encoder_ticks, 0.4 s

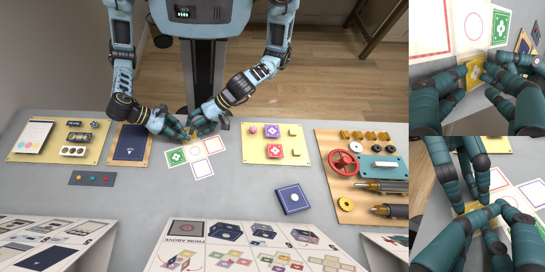R joints -2 16 -12 111 -113 86 -159, 375 -47 834, -1 81 -58, 100 2 1, 0, tips 19 23 123, 19 32 139, -19 11 140, -19 -9 140. L joints -9 17 -29 126 33 -71 149, 360 -7 831, 29 -65 -71, 28 -65 71, 24, tips 19 20 131, 19 -20 131, -19 -25 131, -19 19 131. Torso joints 688. Base. Camera 745 50 1445, -50 -3 -87, -6 100 0
2023,2229,1916,3311,765,3030,240,0,19,23,123,19,32,139,-19,11,140,-19,-9,140,1945,2236,1722,3486,2427,1242,3742,24,19,20,131,19,-20,131,-19,-25,131,-19,19,131,688,0,0,2048

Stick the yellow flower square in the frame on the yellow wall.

2026,2230,1914,3313,762,3033,247,0,19,29,119,19,22,138,-19,10,140,-19,-10,140,1940,2318,1821,3550,2563,1176,3699,2,19,9,128,19,-5,126,-19,-11,128,-19,5,126,687,0,0,2048
